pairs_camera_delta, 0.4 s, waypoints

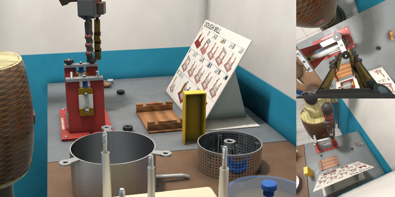R -176 -137 1512, 1 95 30, 17 -30 94, 27. Camera 523, -1 -95 -30

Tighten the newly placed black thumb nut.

position x=+1 y=-1 z=+1 rotation rx=+0.8 ry=+46.5 rz=+14.3 grip=-7
